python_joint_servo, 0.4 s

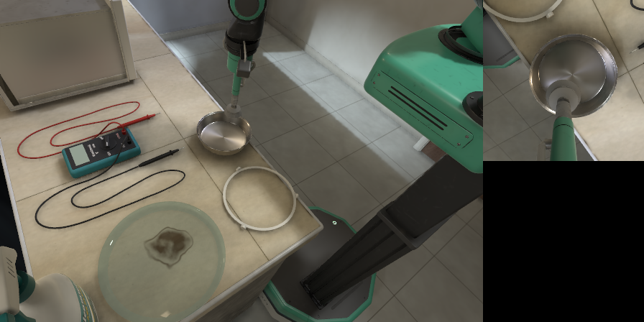R joints -51 35 25 89 0 30 -101, 334 341 108, 0 0 -100, 46 89 0, 40. Torso joints 921. Camera -86 669 582, 46 -43 -78, -56 -82 12
arm.servo_j([-0.894, 0.617, 0.439, 1.560, -0.009, 0.522, -1.763])
arm.gripper.move(0.040)
torso.move(0.921)

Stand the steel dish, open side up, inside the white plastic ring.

arm.servo_j([-0.871, 0.704, 0.442, 1.491, 0.011, 0.498, -1.804])
